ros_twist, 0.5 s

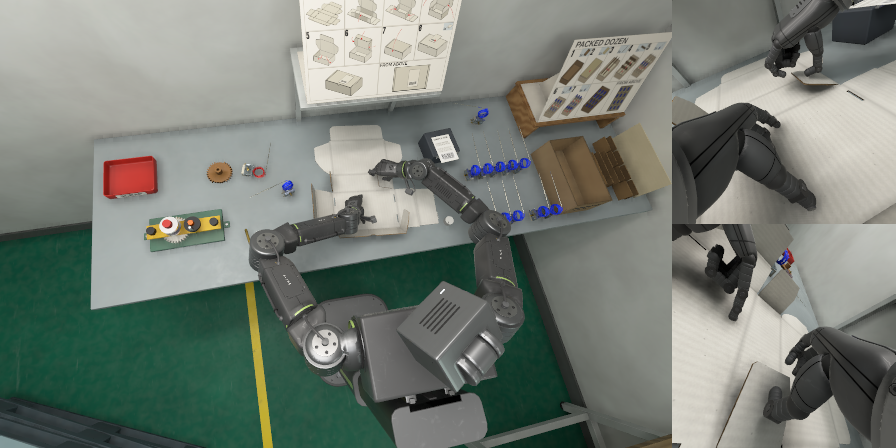R 625 -106 30, 19 11 -98, 38 91 17, 20, tips 14 16 92, 14 61 91, 5 36 63, -8 34 56, -18 33 50. L 507 -26 10, -5 -41 -91, -99 10 1, 63, tips 13 11 103, 13 -91 103, 6 -37 62, -9 -34 56, -18 -33 50. Base. Camera 142 246 1133, 27 -14 -95, -16 -98 9

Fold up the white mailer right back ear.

right_twist: {linear: {x: 0.001, y: 0.007, z: 0.030}, angular: {x: 0.00, y: 0.00, z: 0.00}}
right_gripper: {position: 0.018}
right_thumb: {thumb_x: -0.002, thumb_y: 0.005, thumb_z: -0.004}
right_index: {index_x: 0.000, index_y: 0.000, index_z: 0.000}
right_middle: {middle_x: 0.000, middle_y: 0.000, middle_z: 0.000}
right_ring: {ring_x: 0.000, ring_y: 0.000, ring_z: 0.000}
right_little: {little_x: 0.000, little_y: 0.000, little_z: 0.000}
left_twist: {linear: {x: 0.000, y: 0.000, z: 0.000}, angular: {x: 0.00, y: 0.00, z: 0.00}}
left_gripper: {position: 0.047}
left_thumb: {thumb_x: 0.000, thumb_y: 0.000, thumb_z: 0.000}
left_index: {index_x: -0.001, index_y: 0.003, index_z: 0.001}
left_middle: {middle_x: 0.000, middle_y: 0.000, middle_z: 0.000}
left_ring: {ring_x: 0.000, ring_y: 0.000, ring_z: 0.000}
left_little: {little_x: 0.000, little_y: 0.000, little_z: 0.000}
cmd_vel: {linear: {x: 0.000, y: 0.000}, angular: {z: 0.000}}
